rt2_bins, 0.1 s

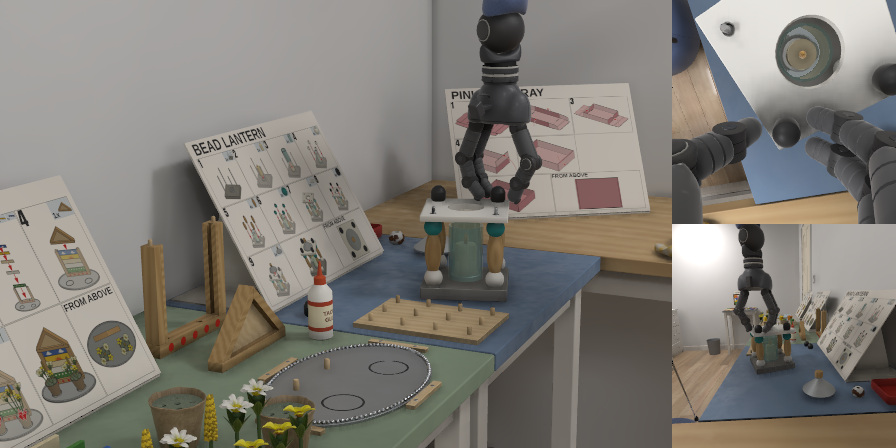R 474 -648 165, 0 0 -100, 74 -67 0, 39, tips 0 -32 177, 15 29 178, -15 31 178. Base. Camera 729 1198 538, 1 -97 -23, -100 -1 -2

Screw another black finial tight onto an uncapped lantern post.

0 128 128 128 128 128 130 184 128 128 128 128 128 128 128 128 128 128 128 128
